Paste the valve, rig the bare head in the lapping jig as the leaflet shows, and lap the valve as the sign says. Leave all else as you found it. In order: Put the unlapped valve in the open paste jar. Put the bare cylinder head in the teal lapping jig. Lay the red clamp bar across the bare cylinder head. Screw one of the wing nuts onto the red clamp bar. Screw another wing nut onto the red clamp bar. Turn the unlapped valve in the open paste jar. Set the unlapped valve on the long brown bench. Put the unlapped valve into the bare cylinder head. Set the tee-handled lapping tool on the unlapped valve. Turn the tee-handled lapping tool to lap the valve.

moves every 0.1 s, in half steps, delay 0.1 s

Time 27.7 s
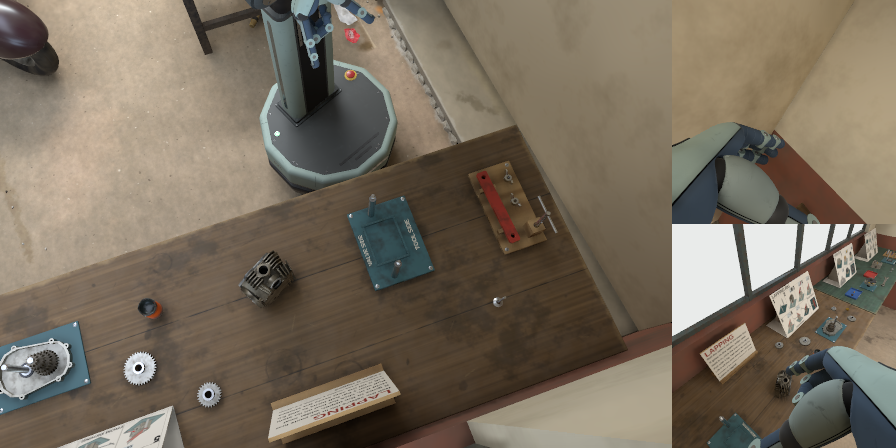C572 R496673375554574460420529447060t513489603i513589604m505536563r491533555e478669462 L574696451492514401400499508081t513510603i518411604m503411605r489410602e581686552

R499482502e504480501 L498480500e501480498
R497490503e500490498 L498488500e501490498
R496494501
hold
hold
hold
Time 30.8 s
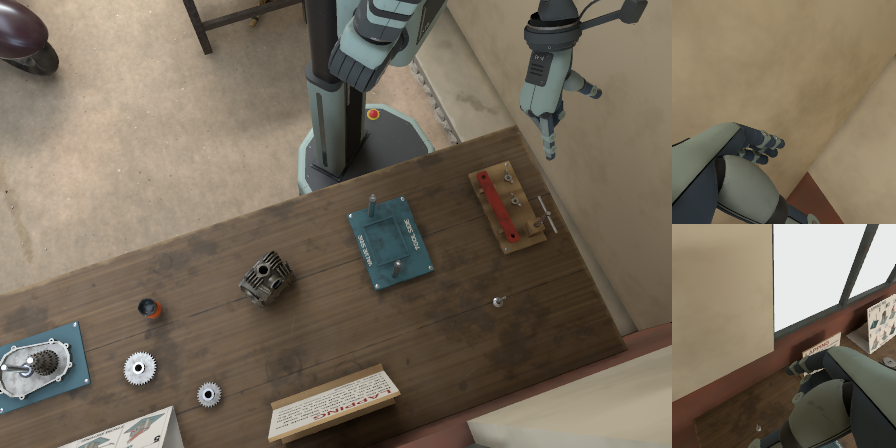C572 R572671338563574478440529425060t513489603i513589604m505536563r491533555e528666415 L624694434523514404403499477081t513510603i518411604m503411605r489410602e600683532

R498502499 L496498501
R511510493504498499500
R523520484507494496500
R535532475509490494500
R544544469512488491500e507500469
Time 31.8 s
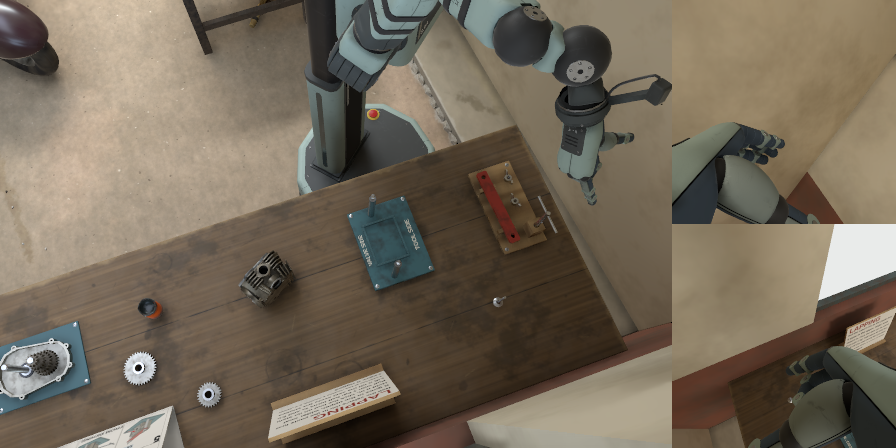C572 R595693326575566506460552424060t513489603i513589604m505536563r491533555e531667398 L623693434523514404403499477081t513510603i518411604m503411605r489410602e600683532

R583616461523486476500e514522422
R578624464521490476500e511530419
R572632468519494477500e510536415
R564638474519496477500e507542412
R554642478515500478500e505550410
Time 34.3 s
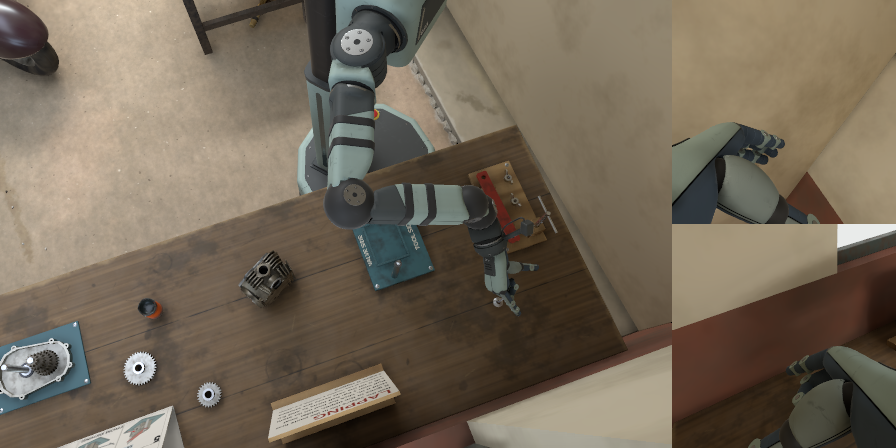C572 R587786304579555474460516410060t513489603i513589604m505536563r491533555e499734334 L623694433522514404403499477081t513510603i518411604m503411605r489410602e600683532

R460480481482506511500e480508503
R470484487485504508500e484504500
R480490493491502506500e490502502
R489494499e496502499
Re500502500
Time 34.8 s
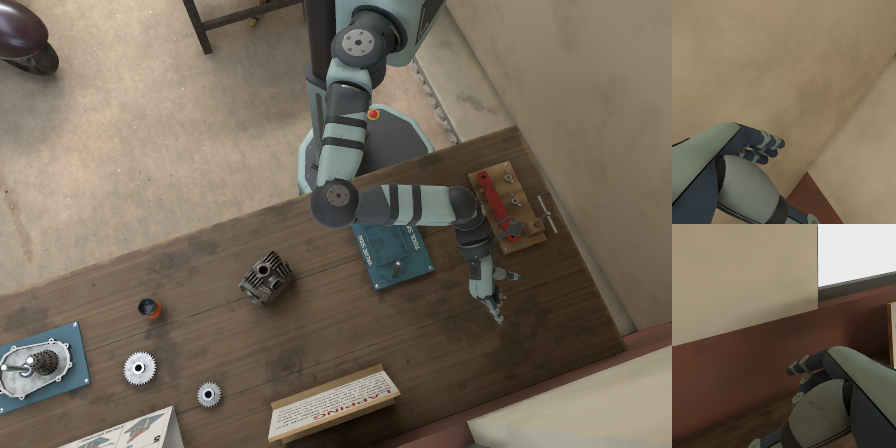C572 R579783299573558464456500410060t513489603i513589604m505536563r491533555e492736335 L623694433523514404403499477081t513510603i518411604m503411605r489410602e600683532

hold
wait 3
R499496504
hold
hold
R499500504
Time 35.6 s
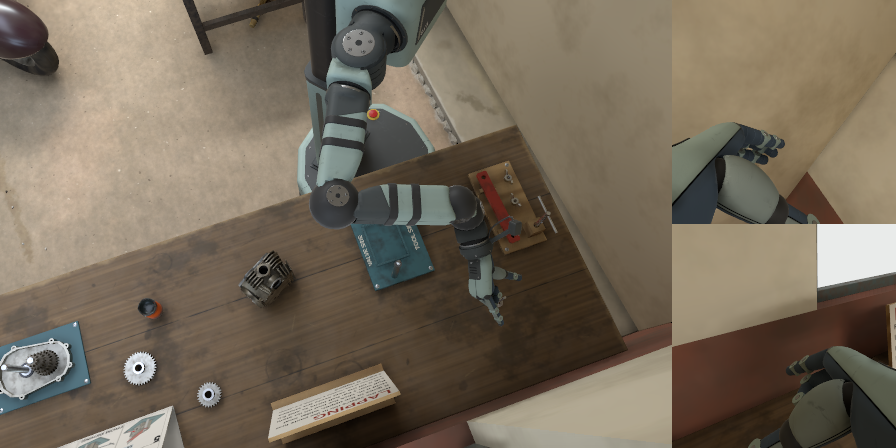C572 R579782300573558464456500410060t513489603i513589604m505536563r491533555e492736335 L623694433523514404403499477081t513510603i518411604m503411605r489410602e600683532

R495518514t500503501i500497501
R491542523t500507501i500493501
R487566532498500500500t500509499i500490498
R487582538t500511494i500489493
R486590545t500511489i500490489
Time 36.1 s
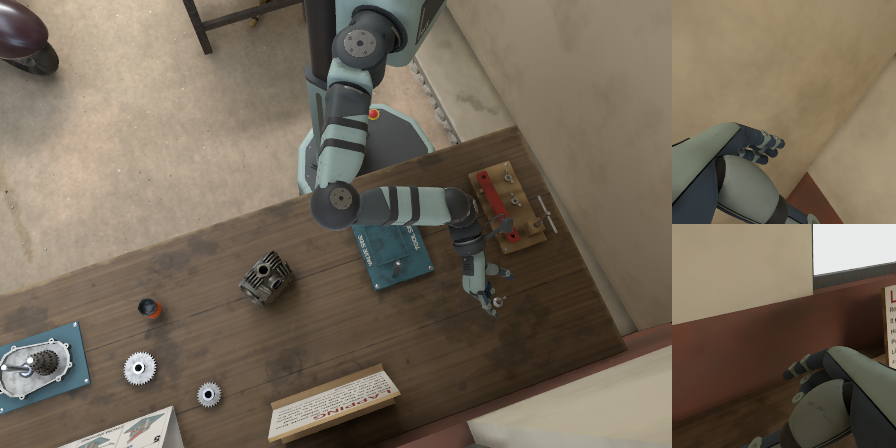C572 R577793304573558464456500410048t513497604i513579604m505536563r491533555e493738335 L623694433523514404403499477081t513510603i518411604m503411605r489410602e600683532

R486588545t500511488i500491489
R487582540t500510491i500491493
R491572531t501510495i501491496
R502552516500500498500t501507499i500496500
R511534501t501507498i501493498m500500498r500500499
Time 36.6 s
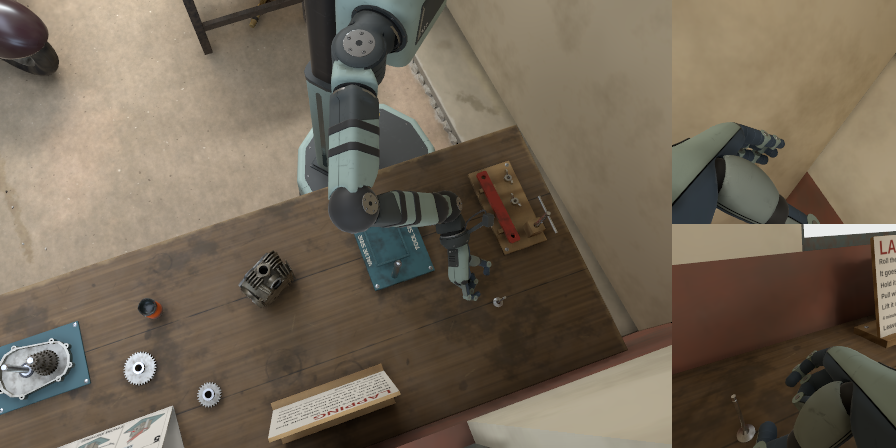C572 R575814314573558464456500410024t513514591i514564592m505536563r491533555e501740334 L623694433523514404403499477081t513510603i518411604m503411605r489410602e600683532

R515526494t500499500i500499500m500500499r500501500
R515526494t500501500i501496500
R513522495i500498501r500500501
R511516495t500503500
R506508499i500497499
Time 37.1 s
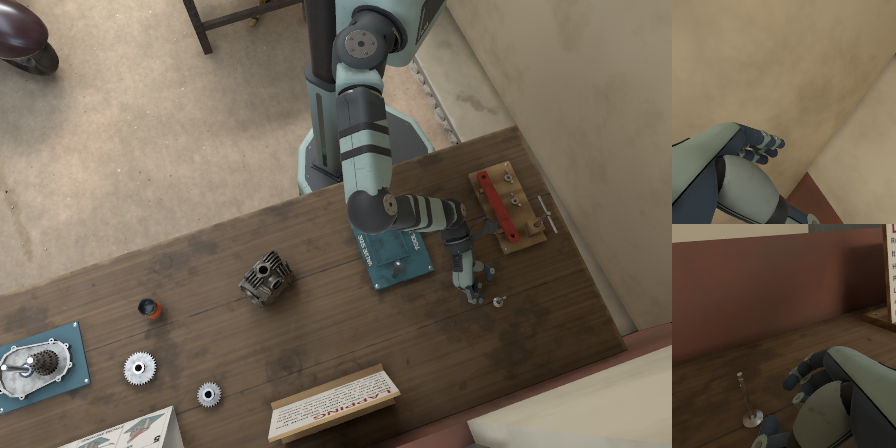C572 R579822312574557464456500410018t514517591i514559592m505536562r491534556e510744335 L623694433523514404403499477081t513510603i518411604m503411605r489410602e600683532

Rt500507498i501493497m500500498r500500498
Rt500501500i500500499m500500501r501500500
R498498500i500502501r501500500
R500498500t500498501r500500501
R507500496
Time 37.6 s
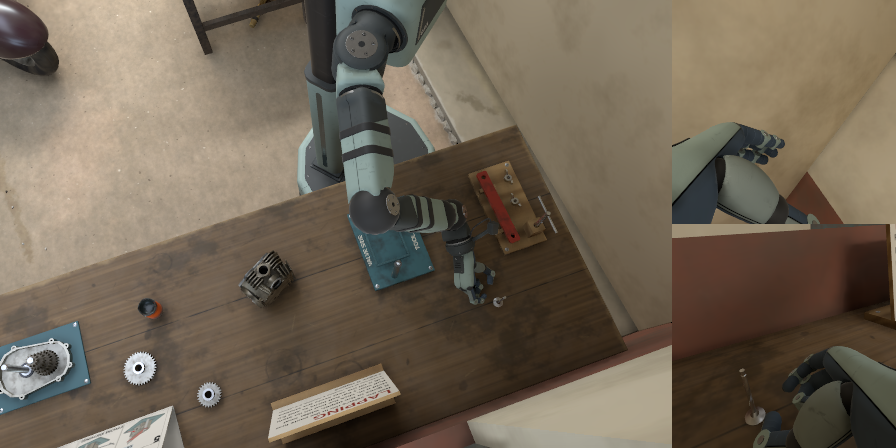C572 R579822311573557464456500410014t514520590i514558591m505536562r492534555e510744335 L623694434523514404403499477081t513510603i518411604m503411605r489410602e600683532

R517500492
R525500486
R529502485
R531502484
R529502485
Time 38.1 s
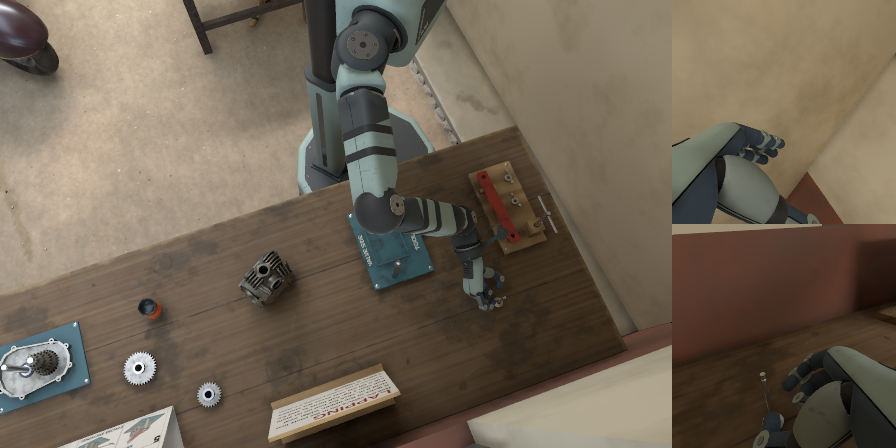C572 R585823308573557464456500410015t514520591i514559592m505536563r492534556e512746335 L623694433523514404403499477081t513510603i518411604m503411605r489410602e600683532

R525500486
R520500489
R513498495
hold
hold
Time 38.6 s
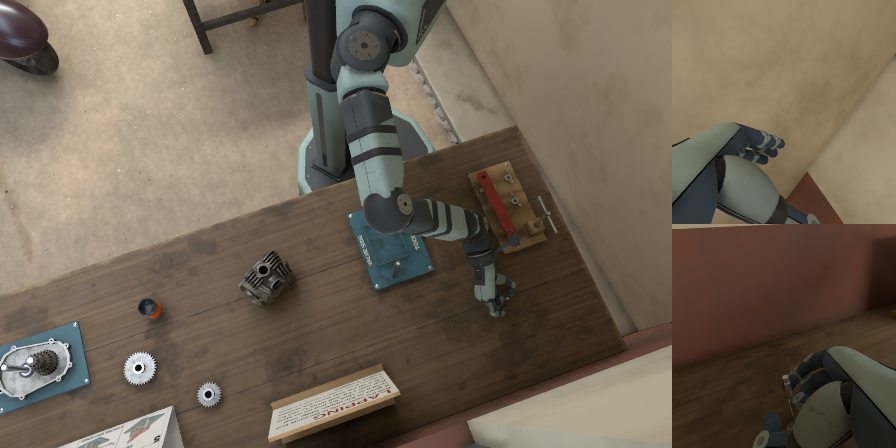C572 R591823305573557464456500410015t514520591i514559592m505536563r492534556e517748336 L623694433523514404403499477081t513510603i518411604m503411605r489410602e600683532

Rt500502500i500498500
Rt500505500i500495500
hold
Rt501504500i501495500
Ri501495500
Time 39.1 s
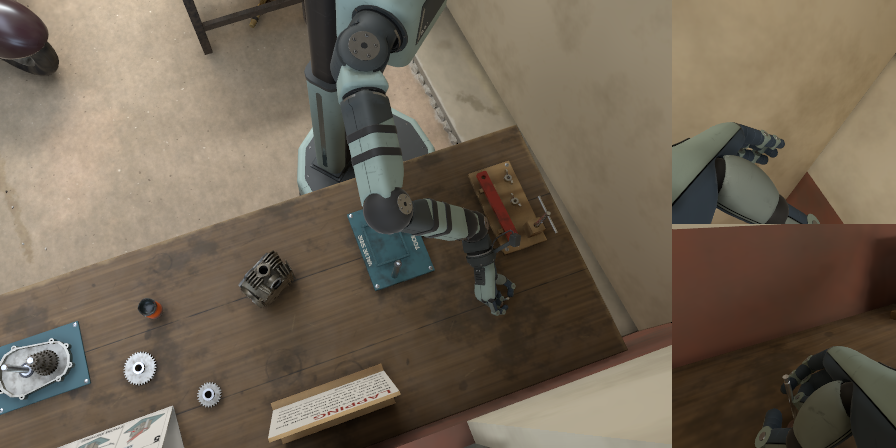C572 R591823305573557464456500410009t514524591i515554592m505536563r492534556e517748336 L623694433523514404403499477081t513510603i518411604m503411605r489410602e600683532

Ri501495500
Rt500502500i500495500
Rt500503500i500495500
Rt500503500i500495500
Rt500503500i501495500
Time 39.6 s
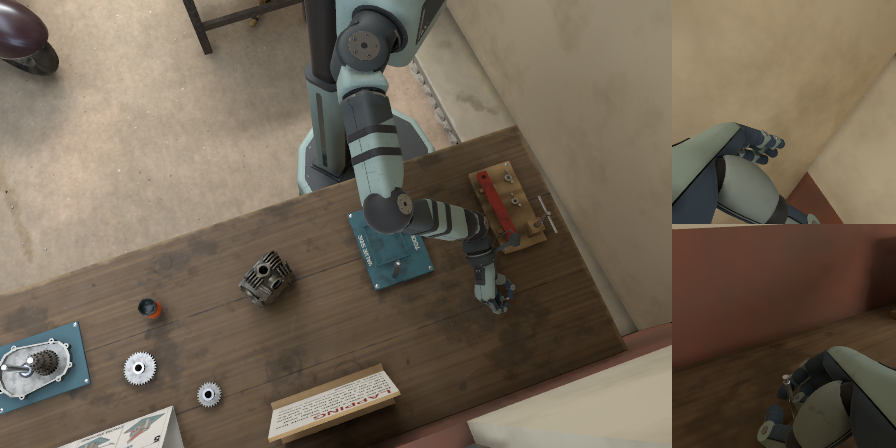C572 R591823305573557464456500410002t515527591i515547592m505536563r492534556e517748336 L623694433523514404403499477081t513510603i518411604m503411605r489410602e600683532

Rt500504499i501495499
Rt500504499
R500498500t500504500
R507498496t500504500
R515498494t500504500
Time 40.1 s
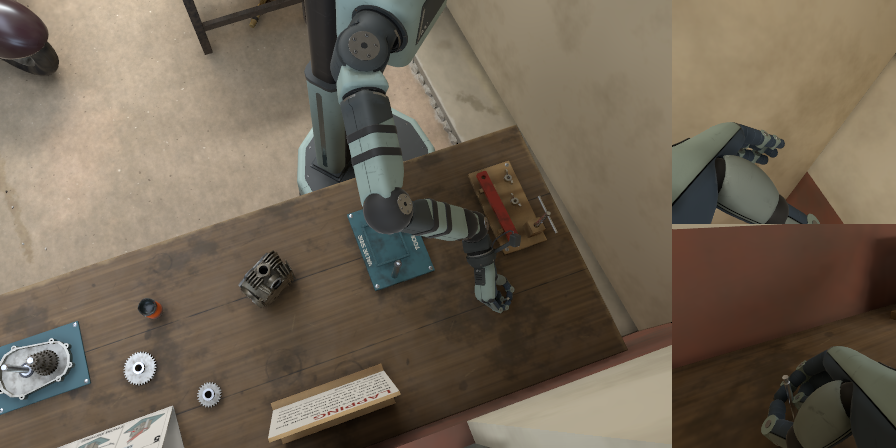C572 R591823305573557464456500410000t515532591i516542591m505536563r492534556e517748336 L623694434523514404403499477081t513510603i518411604m503411605r489410602e600683532

R519500493t500505500
R518500491t500501499i500498499m500500499
R517500492t500502498i500497498m500500498r500500498
R517500494m500500497
R515500494t501504498i501496498m500500497r500500497
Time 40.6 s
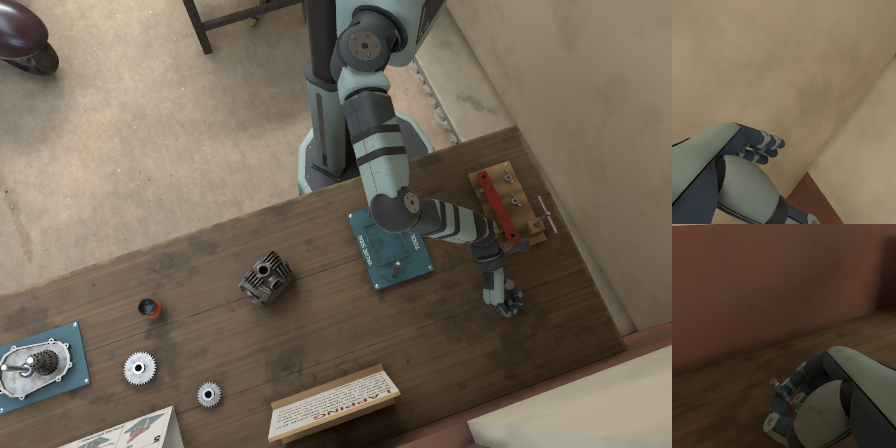C572 R596824302573557464456500410000t514534590i516542591m505536561r492534554e521750337 L623694433523514404403499477081t513510603i518411604m503411605r489410602e600683532

R511500495500500502500m500500497
R501502494504502509500m500500497r500500498
R492502494508500517500r500500498
R495504495510490522500m500500497r500500498
R504504499510480524500r500500498
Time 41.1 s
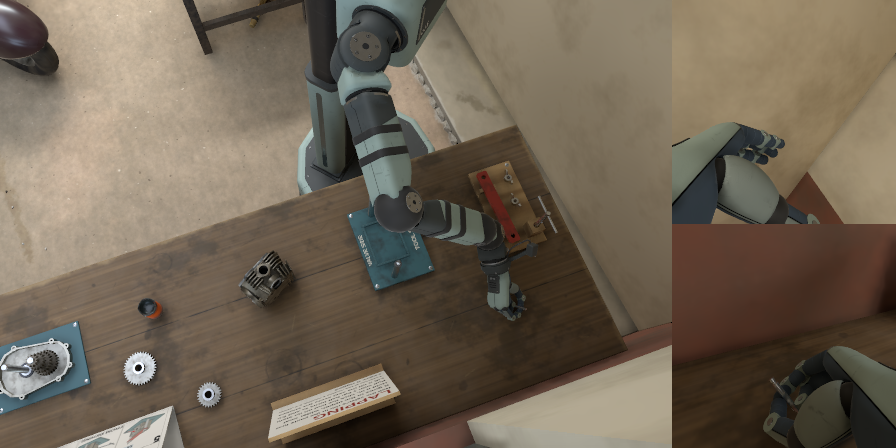C572 R597825300568566468458500409000t514534590i517542591m505536557r492534551e521750337 L623694434523514404403499477081t513510603i518411604m503411605r489410602e600683532

R509504502510478524500r500501498e502492500
R509504502510482524500m500501499e511492501
R507506504508484525500m500501499e519492503
R509504504508486525500r500501499
R507506504507486527500
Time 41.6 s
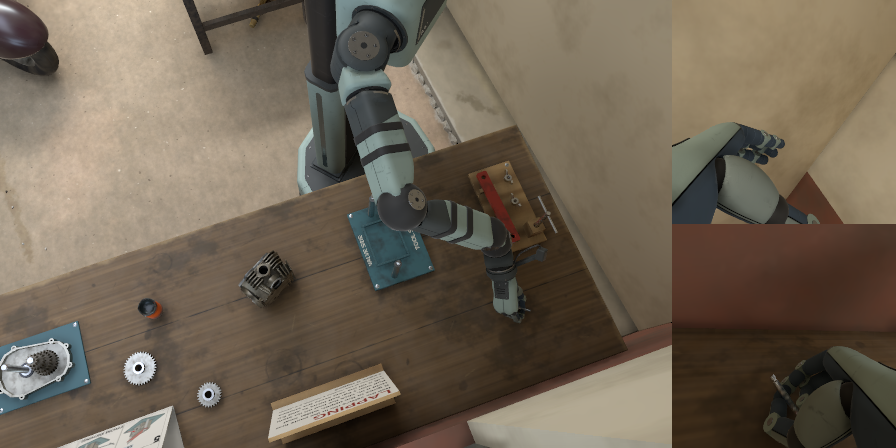C572 R599827301557580483472500404000t514534590i517542591m505537555r492535549e523748337 L623694433523514404403499477081t513510603i518411604m503411605r489410602e600683532

R507506504507488527500
R507508504507488527500
R507508504506488525500
R505508505504488526500
R503508505502490526500
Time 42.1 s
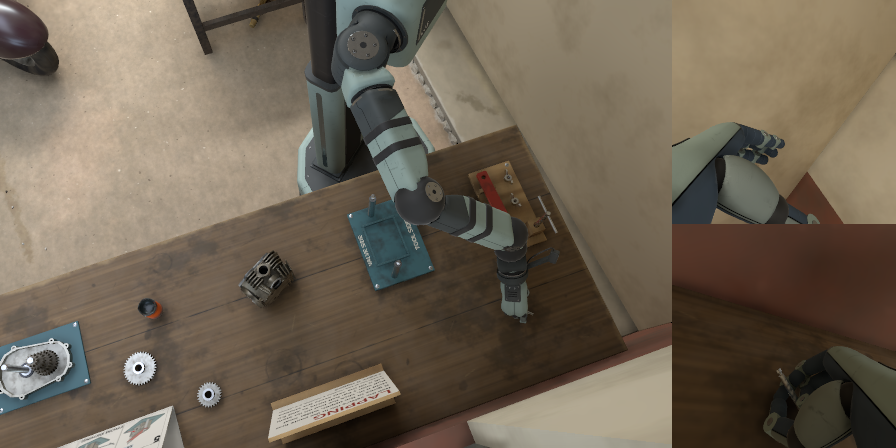C572 R600830302538592494483500401000t514534590i517542591m505537554r492536548e531746340 L623694434523514404403499477081t513510603i518411604m503411605r489410602e600683532

R503508505502490526500t501502499i500498499
R503506505502490526500m500500501r500500501
R501502506503490528500t500501499m500500502r500499501
R501498506503490528500i500498499r500499502
R501498506502490526500
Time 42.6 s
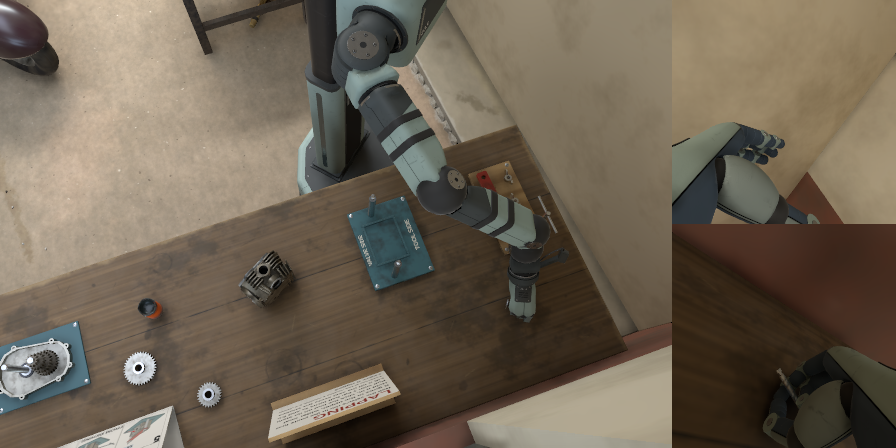C572 R601832303512599499494500400000t514533590i516542591m505537556r492535549e544747346 L623694434523514404403499477081t513510603i518411604m503411605r489410602e600683532

R501498506502492524500i500499499m500500501
R499498504500494516500t500499499i500502499m500500502r500500502
Rt500495500i499508500m500501503r500499503
R496498501t500492501i498512501m500501503r500499505
Rt500493501m500500502
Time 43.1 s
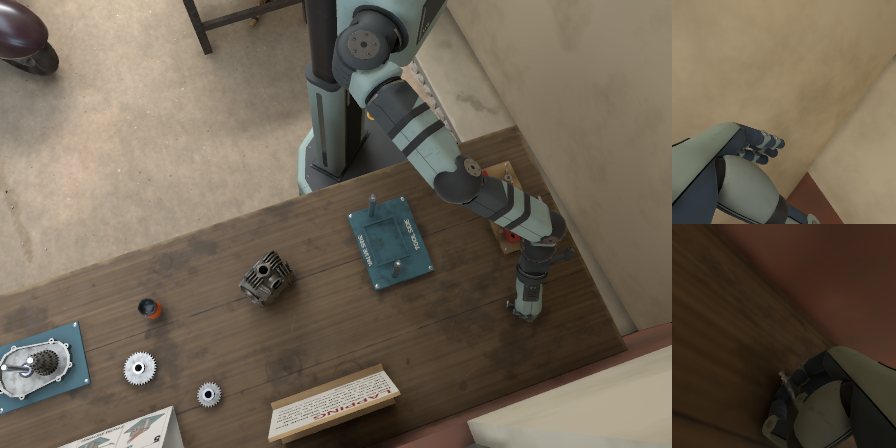C572 R601832304500600500498500400000t514530590i516546591m505538558r492534552e549748350 L623694434523514404403499477081t513510603i518411604m503411605r489410602e600683532

Ri499506500m500500502
Ri500503500
hold
Ri500501500m500499502
R499492502i500499500
R496486501
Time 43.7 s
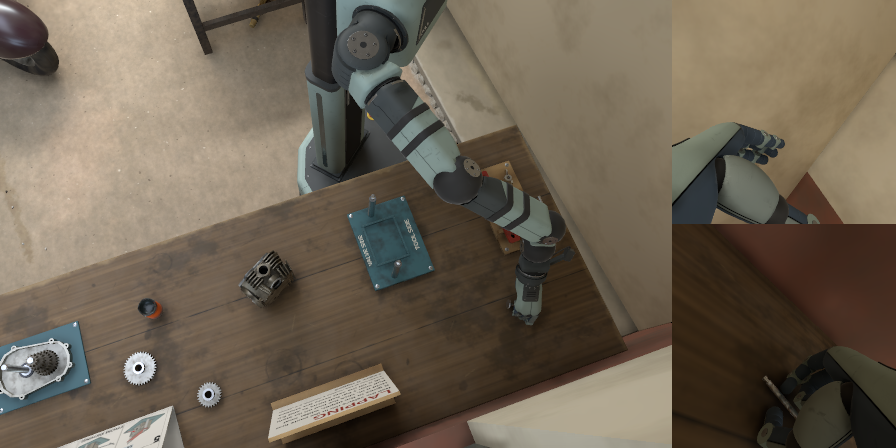C572 R601832304500600500498500400009t514525591i515555592m506537562r492534556e549747350 L623694434523514404403499477081t513510603i518411604m503411605r489410602e600683532

R492484500
R486486501
R482490502
R478492501
R478494501
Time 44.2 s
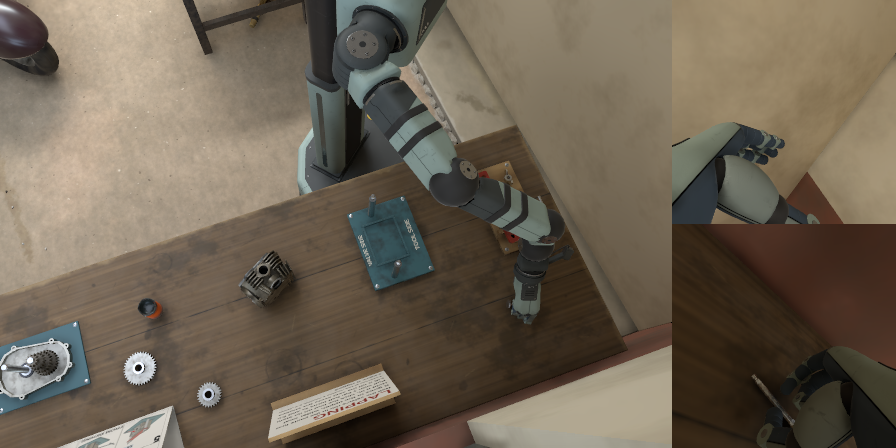C572 R599829304500600500498500400008t514525591i515554592m506537562r492534556e546745347 L623694434523514404403499477081t513510603i518411604m503411605r489410602e600683532

R482494500
R490496500
R494498501
hold
hold
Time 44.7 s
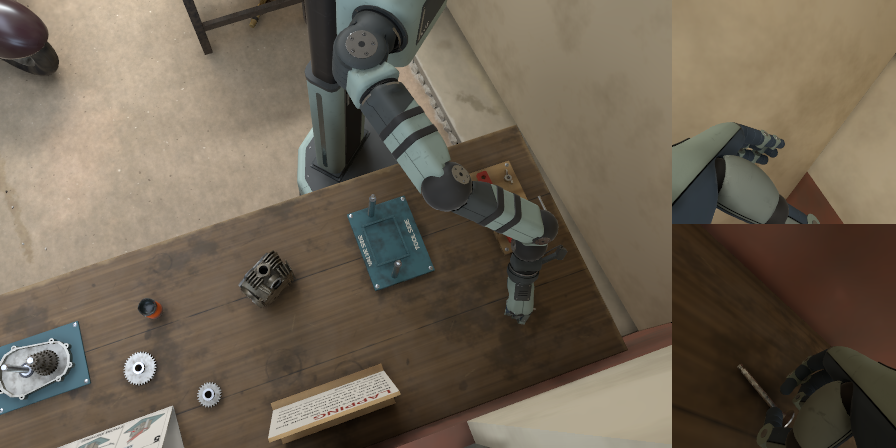C572 R595829304500600500498500400008t514525591i515554592m506537562r492534556e543743345 L623694434523514404403499477081t513510603i518411604m503411605r489410602e600683532

R500498502500502500500
R502500500500508500500
R506502499500514500500
R507504496500518500500
R510504498500518500500
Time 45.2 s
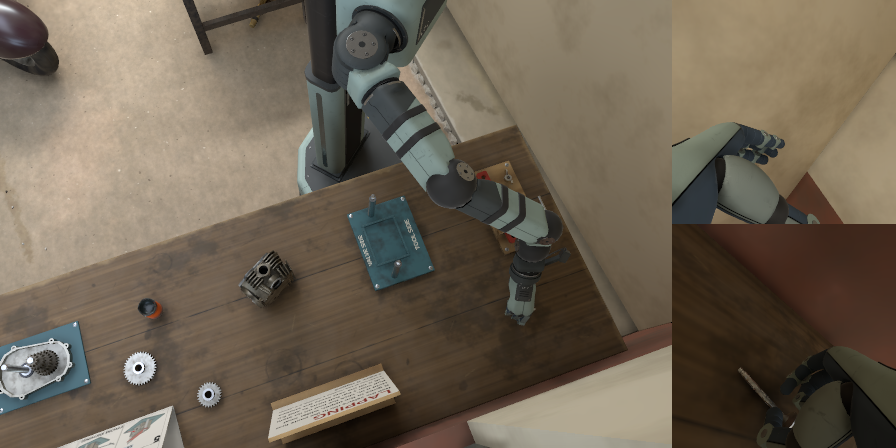C572 R597829303500600500489500401008t514525591i515554592m506537562r492534556e547746348 L623694434523514404403499477081t513510603i518411604m503411605r489410602e600683532

R504506499500514502500
R500506502500506500500
R497506503
R496508501
R498508500
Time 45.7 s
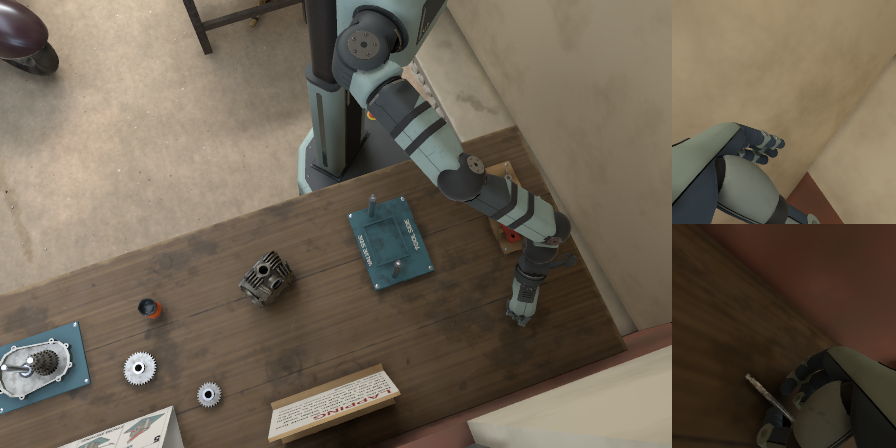C572 R597831303500600500483500401008t514525591i515554592m506537562r492534556e551748352 L623694434523514404403499477081t513510603i518411604m503411605r489410602e600683532

R498506500
R499504502
R499498502
hold
hold
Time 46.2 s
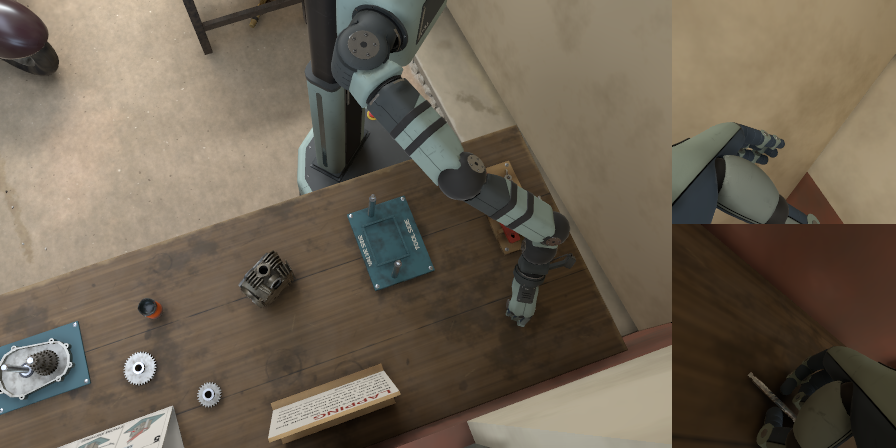C572 R598832303500600500484500401008t514525591i515554592m506537562r492534555e552749352 L623694434523514404403499477081t513510603i518411604m503411605r489410602e600683532

hold
hold
hold
hold
R496494501
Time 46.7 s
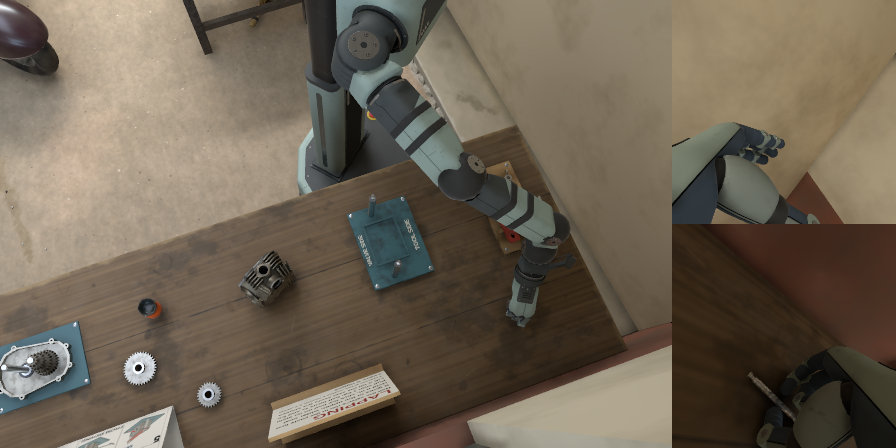C572 R598832303500600500484500401008t514525591i515554592m506537562r492534555e552749352 L623694434523514404403499477081t513510603i518411604m503411605r489410602e600683532

R496492501t500501500i500498500
R498492500t500504500i500495500
hold
Ri501495500
R497498503t501502500i501495500
